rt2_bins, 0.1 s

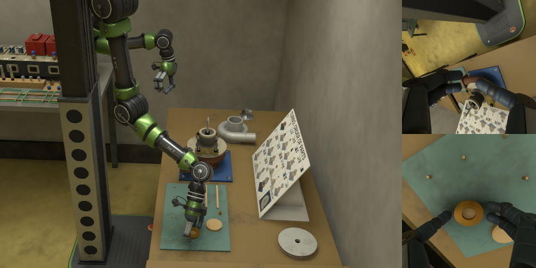R 361 -470 13, 0 1 -100, 34 94 1, 60, tips 0 -39 137, 12 37 139, -12 38 139. L 213 133 263, -15 -57 -81, 50 66 -56, 21, tips 0 19 129, 12 -18 131, -12 -19 130. Base. Camera 341 -1667 1184, 2 85 -53, 100 0 4

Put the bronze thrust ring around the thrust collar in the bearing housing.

0 128 128 128 128 128 128 152 128 130 125 128 126 125 128 126 125 128 128 128 128 128 128 213 128 128 128 128 128 128 128 128 128 128 128 128
